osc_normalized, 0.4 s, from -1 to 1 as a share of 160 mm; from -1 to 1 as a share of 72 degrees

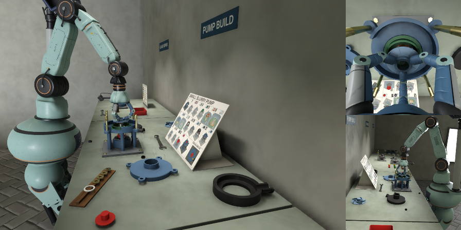R 319 -168 996, 0 0 -100, 51 86 0, 32, tips 0 -25 132, 20 12 132, -21 12 132. Base. Camera 282 -1247 1258, 27 94 -22, 96 -27 1

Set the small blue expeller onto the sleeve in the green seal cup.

[0.006, -0.004, -0.012, 0.005, -0.004, 0.007, 0.75, 0.000, 0.000, 0.000, 0.000, 0.000, 0.000, 0.000, 0.000, 0.000, 0.000, 0.000, 0.000]
